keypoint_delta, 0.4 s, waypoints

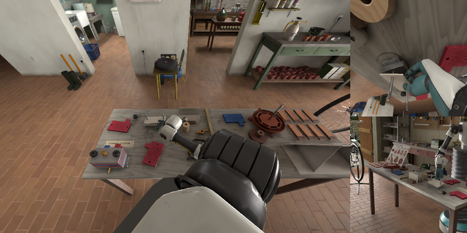R -109 666 522, -57 27 78, -5 93 -36, 8, tips 15 35 125, 25 57 126, 7 59 126, -10 43 57, -22 41 52. Base. Head -50 49. Camera 729, 0 75 66, 100 0 0

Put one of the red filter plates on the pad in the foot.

R501505492499504499499495502t500500500i499501500m500499500r500498505l501497503 B500500500 E500500
